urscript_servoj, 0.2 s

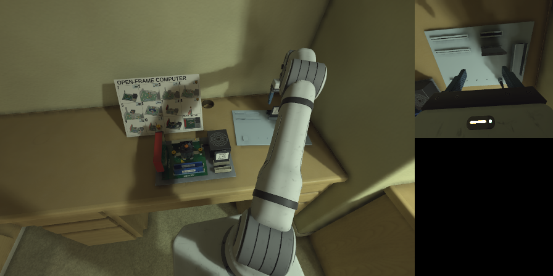R joints 31 58 56 0 66 -22, 673 -366 164, 0 0 -100, -16 -99 0, 82. Torso joints 514. Camera -1 135 778, 63 -12 -77, -19 -98 0
servoj([0.5383, 1.0121, 0.9722, 0.0026, 1.1557, -0.3756])
rq_move(65)
set_torso([0.514])

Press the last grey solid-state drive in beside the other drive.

servoj([0.5552, 1.1485, 0.7468, -0.0062, 1.2474, -0.3849])
